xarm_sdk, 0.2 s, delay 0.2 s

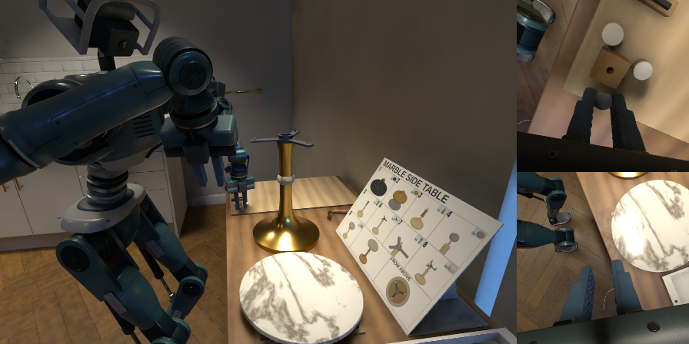R 368 -316 372, 0 41 -91, 100 2 1, 21. L 329 231 35, 1 0 -100, 91 42 1, 19. Base. Camera 496 -785 559, -8 93 -35, 100 8 -4
right.set_servo_cartesian([368.5, -316.3, 371.8, 179.6, -24.4, 91.3])
right.set_gripper_position(159)
left.set_servo_cartesian([329.4, 231.2, 34.7, 179.4, 0.2, 114.9])
left.set_gripper_position(147)
base.move(0.0, 0.0, 0.0)

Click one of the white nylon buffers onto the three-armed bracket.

right.set_servo_cartesian([368.4, -316.3, 371.9, 179.6, -24.4, 91.3])
left.set_servo_cartesian([340.8, 206.7, 113.6, 179.4, 0.2, 114.9])
left.set_gripper_position(0)
